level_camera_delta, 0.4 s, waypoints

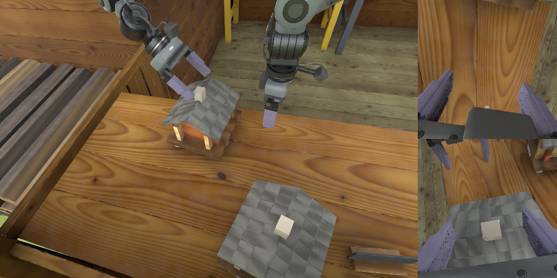R -68 406 495, 65 71 -29, -40 0 -91, 94. L 140 480 445, 0 100 1, 40 -1 92, 94. Camera 621, -7 80 59, 100 9 0

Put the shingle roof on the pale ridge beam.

R473451556501500500500 L500500500499499501500
